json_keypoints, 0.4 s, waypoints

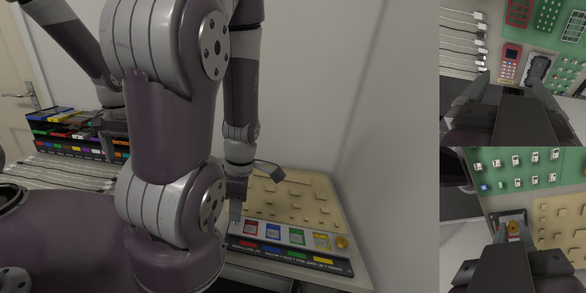R 272 -241 63, 0 1 -100, 100 2 0, 26. L 331 93 144, 0 0 -100, 0 -100 0, 94. Base. Camera -128 -286 438, 88 19 -44, 22 -98 1
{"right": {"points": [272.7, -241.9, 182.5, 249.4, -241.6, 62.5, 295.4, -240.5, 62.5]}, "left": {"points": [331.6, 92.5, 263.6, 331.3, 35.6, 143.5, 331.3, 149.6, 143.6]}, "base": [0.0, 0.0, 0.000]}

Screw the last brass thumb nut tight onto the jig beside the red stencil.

{"right": {"points": [269.7, -239.6, 178.1, 250.3, -240.9, 58.2, 288.3, -238.5, 58.0]}, "left": {"points": [331.9, 92.3, 263.5, 331.8, 35.4, 143.4, 331.8, 149.4, 143.5]}, "base": [-0.2, -0.1, 0.000]}
